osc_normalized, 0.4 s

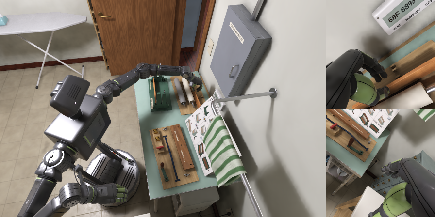R 340 -257 292, 1 0 -100, 82 57 1, 96, tips 15 -12 123, 21 106 124, 4 106 125, -13 107 122, -28 104 102. L 537 663 101, 1 0 -100, -86 -52 -1, 15, tips 15 -32 125, 23 -62 126, 6 -62 125, -10 -40 66, -22 -39 60. Base. Camera 595 -357 1212, -17 56 -81, 94 34 3

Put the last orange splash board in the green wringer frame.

[-0.002, 0.000, 0.001, 0.000, 0.000, 0.000, -1.00, 0.000, 0.000, 0.000, 0.000, 0.000, 0.000, 0.000, 0.000, 0.000, 0.000, 0.000, 0.000, 0.000, 0.000, 0.000, 0.006, 0.004, -0.173, 0.009, 0.010, 0.000, 0.68, 0.000, 0.000, 0.000, 0.000, 0.000, 0.000, 0.000, 0.000, 0.000, 0.000, 0.000, 0.000, 0.000, 0.000, 0.000, 0.000, 0.000, 0.000]
